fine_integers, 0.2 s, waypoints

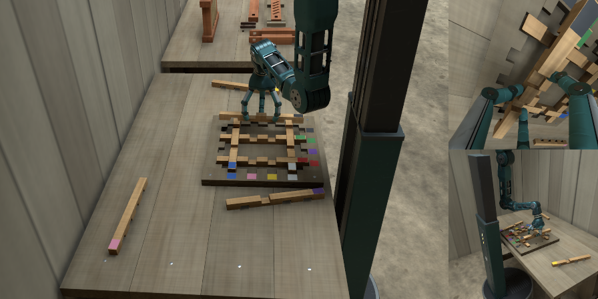R 196 -227 70, 2 21 -98, 5 98 21, 62, tips 0 -8 150, 47 27 155, -48 27 156. Base. Camera 199 1083 890, 8 -80 -60, -100 -7 -4
19618,-22704,7049,749,31063,3301,6226,0,-846,15047,4750,2742,15537,-4763,2750,15552,0,0,0

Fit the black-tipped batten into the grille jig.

18996,-22696,6345,223,31181,3452,4748,0,-179,14742,4193,2441,15530,-4203,2446,15546,-18,0,-2
